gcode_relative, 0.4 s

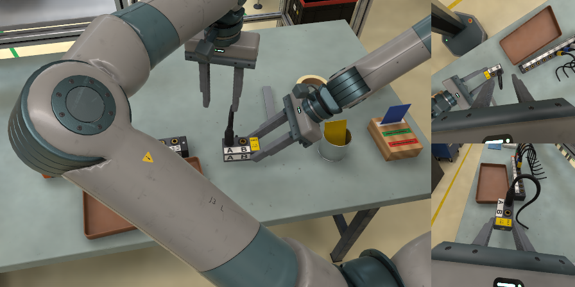R 498 202 88, 11 69 -71, 99 -17 0, 50. L 513 285 252, 0 1 -100, 43 90 1, 50. Camera -13 423 811, 60 -14 -79, -24 -97 -1

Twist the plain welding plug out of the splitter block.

T1 G91 G1 X0.2 Y0.9 Z17.4 A0.0 B0.0 C0.0 S39.5
T2 G91 G1 X1.4 Y-8.2 Z-16.4
